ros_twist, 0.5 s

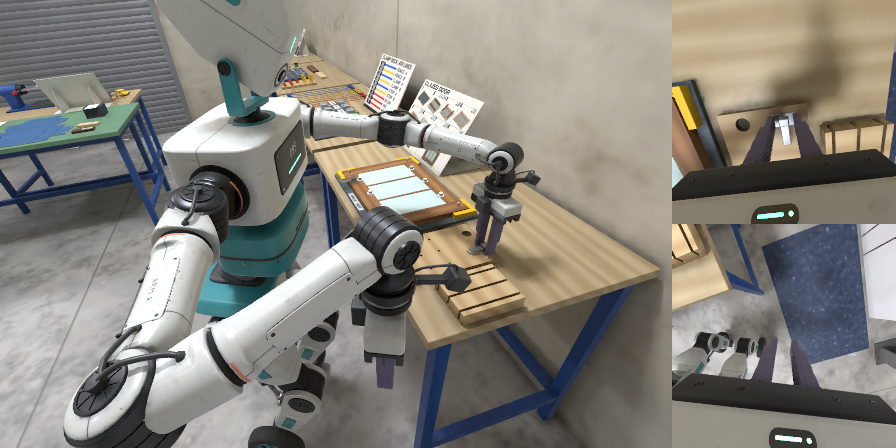R 370 -366 135, 0 0 -100, 0 -100 0, 24. L 617 106 16, 0 0 -100, 44 -90 0, 34. Base. Camera 379 -660 629, -18 79 -58, 98 17 -7

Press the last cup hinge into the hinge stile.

right_twist: {linear: {x: 0.000, y: 0.000, z: 0.000}, angular: {x: 0.00, y: 0.00, z: 0.00}}
right_gripper: {position: 0.024}
left_twist: {linear: {x: 0.000, y: 0.000, z: 0.000}, angular: {x: 0.00, y: 0.00, z: 0.00}}
left_gripper: {position: 0.000}
cmd_vel: {linear: {x: 0.000, y: 0.000}, angular: {z: 0.000}}
